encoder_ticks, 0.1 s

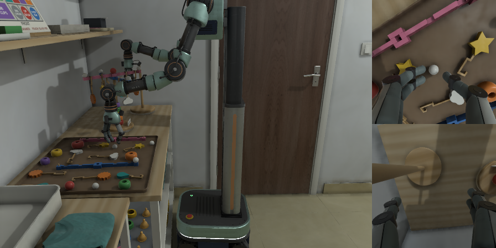R joints 25 -3 84 -3 -108 -90, 542 -218 1038, 0 0 -100, 0 100 0, 126, tips 0 -75 146, 12 74 147, -12 74 147. L joints 15 16 63 15 -79 -32, 485 369 868, 0 0 -100, -91 42 0, 33, tips 0 26 146, 12 -24 147, -12 -25 147. Torso joints 932. Base. Camera 39 1633 1390, 7 -94 -33, -100 -7 -2
2328,2015,3001,2015,815,1027,126,0,-75,146,12,74,147,-12,74,147,2222,2226,2766,2224,1149,1681,33,0,26,146,12,-24,147,-12,-25,147,932,0,0,2048

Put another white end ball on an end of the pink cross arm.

2328,2015,3001,2016,815,1027,126,0,-75,146,12,74,147,-12,74,147,2234,2219,2717,2218,1186,1671,33,0,26,145,12,-25,147,-12,-25,147,932,0,0,2048
